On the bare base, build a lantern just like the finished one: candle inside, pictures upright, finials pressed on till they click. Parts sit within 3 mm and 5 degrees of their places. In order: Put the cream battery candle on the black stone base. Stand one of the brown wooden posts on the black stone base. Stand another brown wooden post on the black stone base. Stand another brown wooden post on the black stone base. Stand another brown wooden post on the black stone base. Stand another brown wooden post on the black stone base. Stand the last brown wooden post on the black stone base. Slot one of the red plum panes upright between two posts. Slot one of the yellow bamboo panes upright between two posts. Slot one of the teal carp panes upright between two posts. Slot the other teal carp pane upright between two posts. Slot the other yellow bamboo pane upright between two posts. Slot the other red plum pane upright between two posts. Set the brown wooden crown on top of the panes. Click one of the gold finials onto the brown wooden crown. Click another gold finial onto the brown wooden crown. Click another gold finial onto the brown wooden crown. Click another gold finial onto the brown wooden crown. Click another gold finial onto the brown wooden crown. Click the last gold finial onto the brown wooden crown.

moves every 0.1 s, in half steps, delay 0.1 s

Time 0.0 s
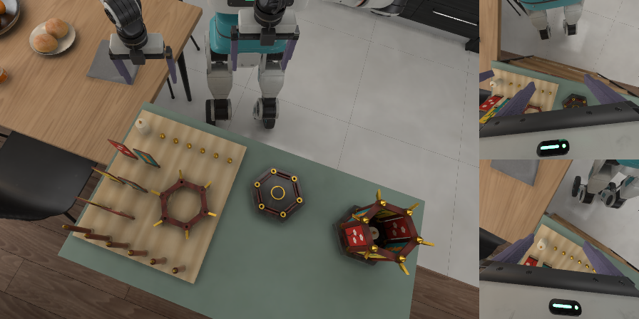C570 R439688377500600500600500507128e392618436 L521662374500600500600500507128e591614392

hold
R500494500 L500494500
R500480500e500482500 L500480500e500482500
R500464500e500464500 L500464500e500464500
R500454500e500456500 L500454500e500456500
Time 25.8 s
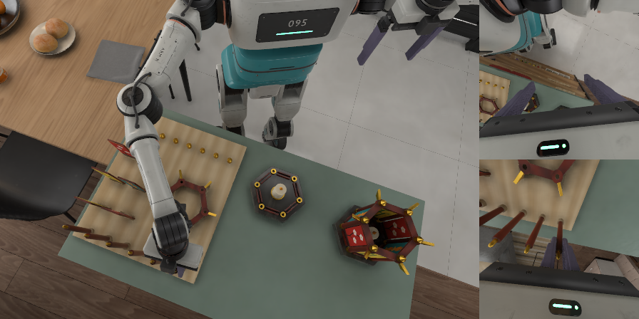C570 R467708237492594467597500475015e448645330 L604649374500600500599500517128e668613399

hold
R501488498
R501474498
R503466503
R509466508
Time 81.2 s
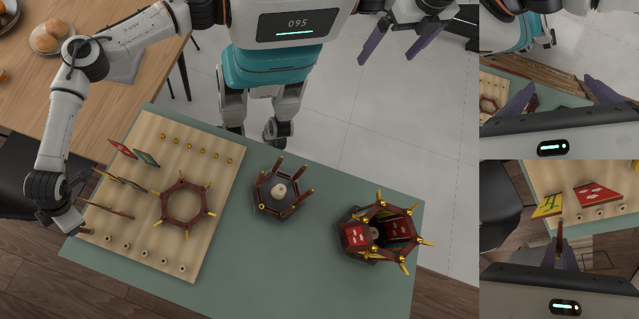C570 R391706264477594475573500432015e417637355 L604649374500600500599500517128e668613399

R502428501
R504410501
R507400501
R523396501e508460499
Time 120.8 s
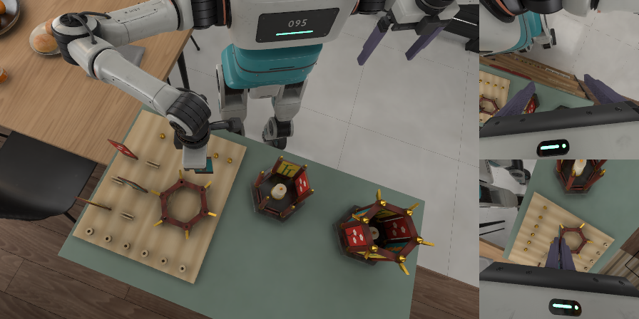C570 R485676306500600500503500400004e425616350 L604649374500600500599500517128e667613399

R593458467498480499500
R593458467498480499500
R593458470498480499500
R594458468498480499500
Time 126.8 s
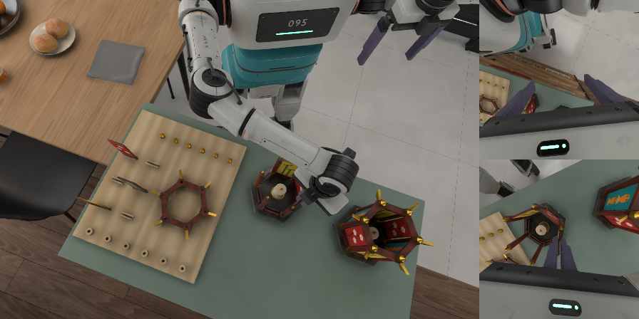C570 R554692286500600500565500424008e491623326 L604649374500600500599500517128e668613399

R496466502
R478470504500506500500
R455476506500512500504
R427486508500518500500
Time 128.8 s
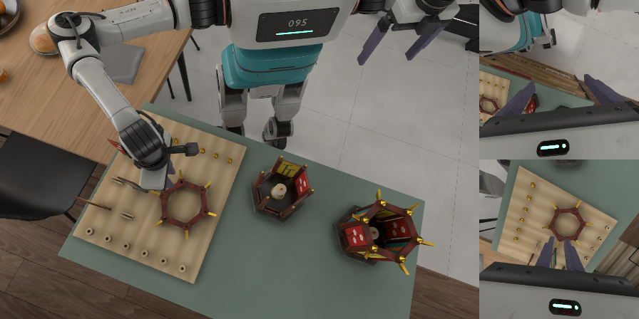C570 R458685297501600500494500400032e416623358 L604649374500600500599500517128e668613399

R393502513500524503500
R399510512500524503500
R407522512500522500504
R431538509500520500500
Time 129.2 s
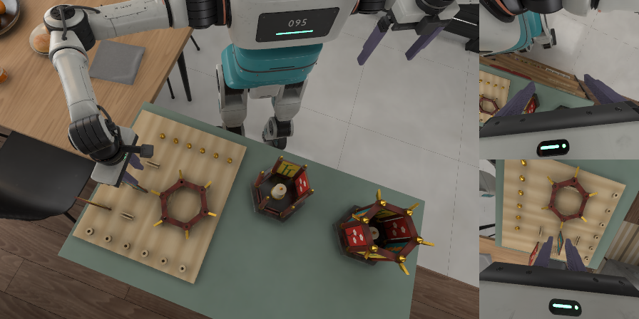C570 R435687300500600500476500403036e409628368 L604649374500600500599500517128e668613399

R459548504500516503500
R483542501500510503500
R494526500
R500512500
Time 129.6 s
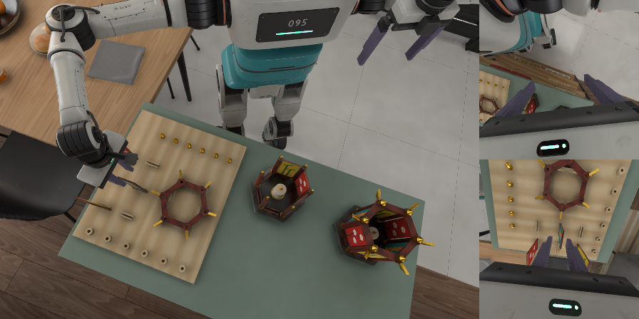C570 R427695301500600500466500406036e407632373 L604649374500600500599500517128e668613399

hold
hold
hold
hold
R501510498
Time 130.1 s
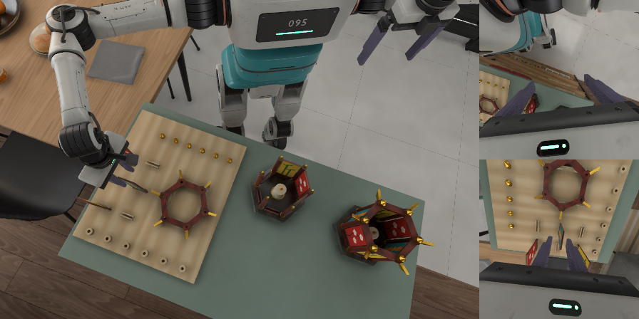C570 R427697301500600500466500406036e407633373 L604649374500600500599500517128e668613399

R501522496500500500486
R500538497
R500548497500500500481
R498540499
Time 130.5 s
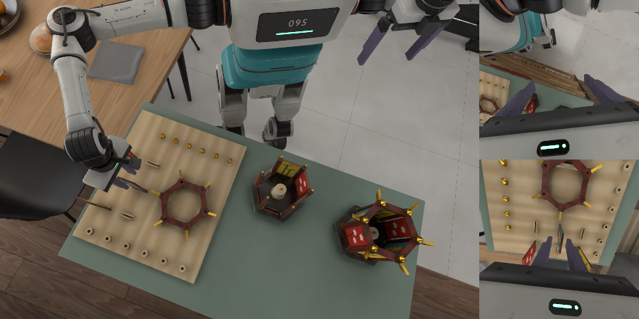C570 R427701300500600500466500406036e407633372 L604649374500600500599500517128e668613399

R500526500
R500512500
hold
R500500500
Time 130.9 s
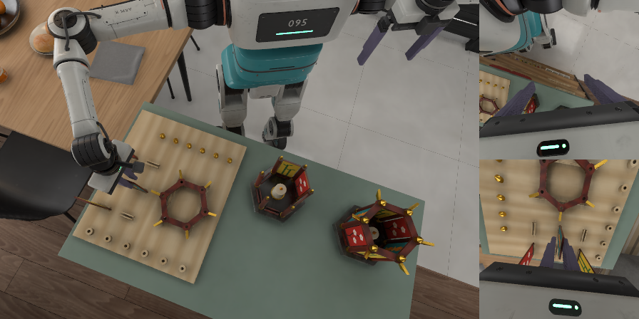C570 R427708300500600500466500406017e407634372 L604649374500600500599500517128e668613399

R500500500500500500483
hold
hold
hold
hold
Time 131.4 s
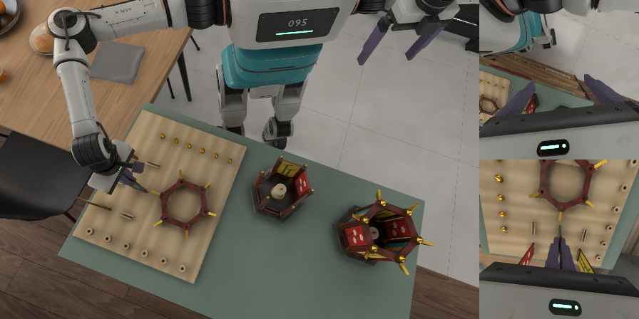C570 R427708300500600500466500406004e407634372 L604649374500600500599500517128e668613399

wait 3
R500488500
R500474500
R504454501500494500500e502486501
R511440502500488500500
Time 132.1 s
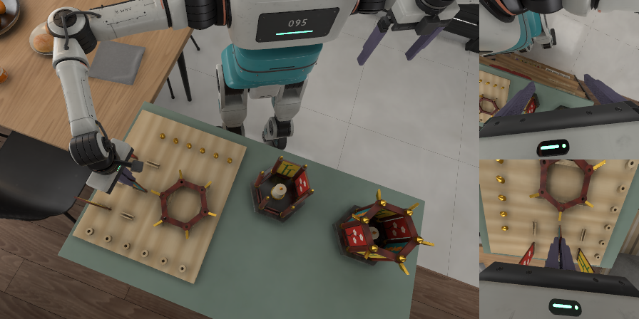C570 R427705300500600500466500406004e407634372 L604649374500600500599500517128e668613399

R536438505500484500500
R560446507501478498500
R581458508501474498500
R597472511502474501500
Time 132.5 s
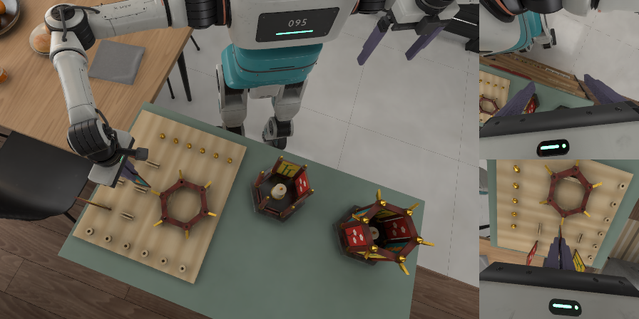C570 R435692301500600499478499402004e408631371 L604649374500600500599500517128e668613399

R601480512502474501500
R601480512501472498500e523472464
R601482512500472497500e527470463
R601480512500472497500e534468458
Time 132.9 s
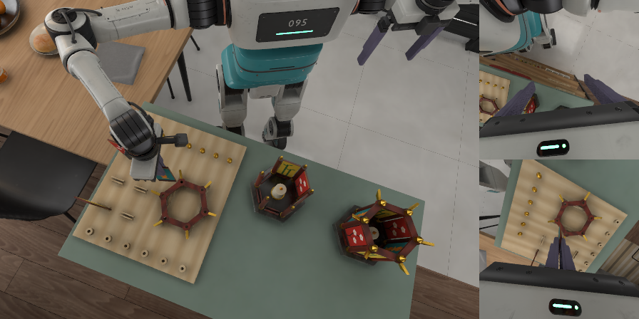C570 R457687303499600500499500400004e412625363 L604649374500600500599500517128e668613399

R601480512501472498500e538472454
R603480510501474498500e546470450
R601482512500474500500
R601480512498472499500
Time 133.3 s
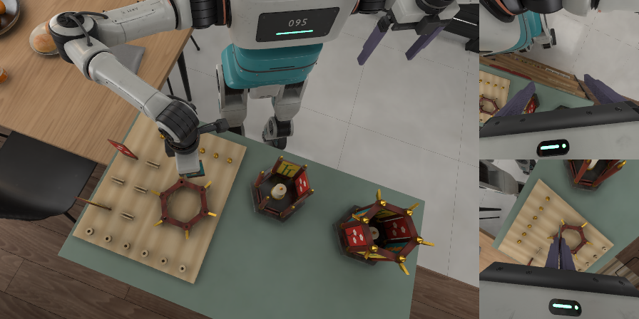C570 R476683306499600500518500402004e421618353 L604649374500600500599500517128e668613399

R601482512500472497500
R603482510501472498500
R603480510501472498500e574472458
R601480512498474499500
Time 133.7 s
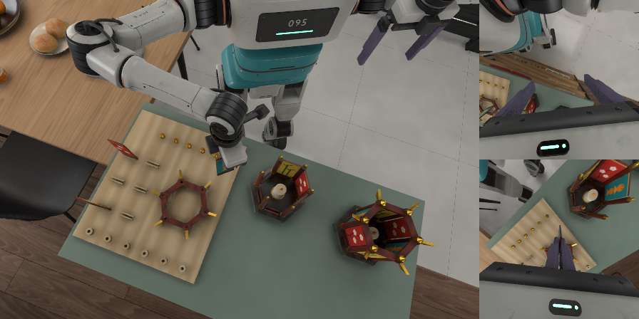C570 R502678309499600500540500409004e435613342 L604649374500600500599500517128e668613399

R600482511498474499500
R594488511501474498500
R576500508501480498500
R551510505498486499500
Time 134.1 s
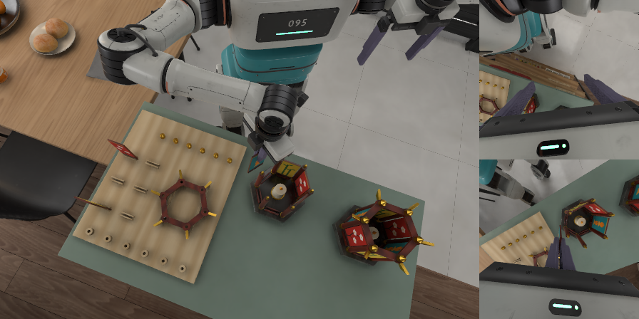C570 R524675311499600501558501419004e453609334 L604649374500600500599500517128e667613399

R528526501498492499500
R511544496498496499500e507512492
R505558494
R505564494
